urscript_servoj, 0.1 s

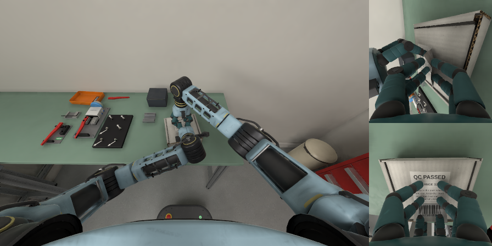R joints 59 -4 -53 58 44 -101 126, 530 15 920, -1 1 -100, 19 -98 -1, 26, tips 19 -21 131, 19 21 131, -19 20 131, -19 -21 131. L joints 30 9 -68 107 -20 -99 74, 475 5 933, 77 16 -61, -60 -13 -79, 10, tips 18 8 131, 19 -18 132, -19 -17 130, -19 12 132. Torso joints 741. Base. Head 0 52. Camera 126 0 1434, 62 0 -79, 0 -100 0
servoj([1.0300, -0.0695, -0.9305, 1.0155, 0.7623, -1.7600, 2.1955]) # right
rq_move(197) # right
set_thumb([0.019, -0.021, 0.131]) # right
set_index([0.019, 0.021, 0.131]) # right
set_middle([-0.019, 0.020, 0.131]) # right
set_ring([-0.019, -0.021, 0.131]) # right
servoj([0.5176, 0.1608, -1.1838, 1.8750, -0.3556, -1.7236, 1.2915]) # left
rq_move(232) # left
set_thumb([0.018, 0.008, 0.131]) # left
set_index([0.019, -0.018, 0.132]) # left
set_middle([-0.019, -0.017, 0.130]) # left
set_ring([-0.019, 0.012, 0.132]) # left
set_torso([0.741])
set_base([0.000, 0.000, 0.0000])
set_head([0.0006, 0.9069])

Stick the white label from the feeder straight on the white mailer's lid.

servoj([1.0216, -0.0718, -0.9266, 0.9905, 0.7711, -1.7424, 2.1794]) # right
rq_move(195) # right
set_index([0.019, 0.021, 0.133]) # right
set_middle([-0.019, 0.026, 0.132]) # right
servoj([0.5150, 0.1578, -1.1820, 1.8746, -0.3501, -1.7280, 1.2885]) # left
rq_move(235) # left
set_thumb([0.018, 0.006, 0.131]) # left
set_ring([-0.019, 0.010, 0.132]) # left
set_base([0.000, 0.000, 0.0004])
set_head([-0.0012, 0.9074])
